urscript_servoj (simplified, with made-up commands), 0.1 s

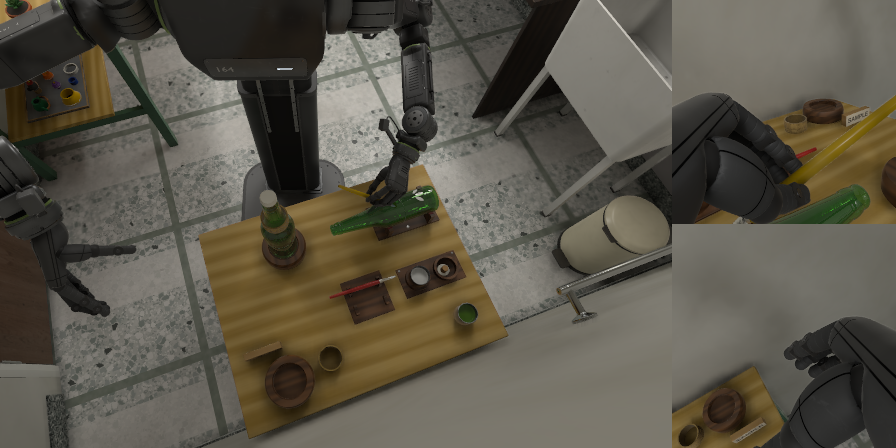R joints 80 64 -65 112 78 -65 99, 548 -188 422, 11 75 -65, 84 -42 -34, 81, tips 13 -10 103, 18 89 104, 3 90 105, -11 90 102, -24 88 86. L joints -52 24 20 130 88 -32 -22, 294 237 153, 27 -64 -72, -95 -7 -30, 6, tips 13 -28 105, 17 -47 106, 4 -47 105, -11 -46 103, -23 -42 92. Torso joints 819. Base. Camera 692 121 998, -36 3 -93, 3 100 2
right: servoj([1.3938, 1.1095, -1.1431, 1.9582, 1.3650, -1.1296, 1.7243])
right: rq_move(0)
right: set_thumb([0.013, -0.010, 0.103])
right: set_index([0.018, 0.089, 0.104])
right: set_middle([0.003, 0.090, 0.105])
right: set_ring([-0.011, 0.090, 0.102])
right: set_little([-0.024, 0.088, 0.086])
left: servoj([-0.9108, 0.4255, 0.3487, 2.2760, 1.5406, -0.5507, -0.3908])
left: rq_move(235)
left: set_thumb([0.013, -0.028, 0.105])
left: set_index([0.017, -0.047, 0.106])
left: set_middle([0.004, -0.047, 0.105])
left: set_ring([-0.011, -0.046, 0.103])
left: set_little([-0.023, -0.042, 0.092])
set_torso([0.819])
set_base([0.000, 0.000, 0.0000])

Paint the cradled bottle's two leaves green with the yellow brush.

right: servoj([1.3937, 1.1106, -1.1428, 1.9595, 1.3654, -1.1294, 1.7245])
left: servoj([-0.9293, 0.4307, 0.3696, 2.3053, 1.5337, -0.5531, -0.3632])
left: rq_move(255)
left: set_thumb([0.013, -0.040, 0.101])
left: set_index([0.017, -0.038, 0.103])
left: set_middle([0.004, -0.045, 0.104])
left: set_ring([-0.010, -0.045, 0.102])
set_base([0.000, 0.000, 0.0001])
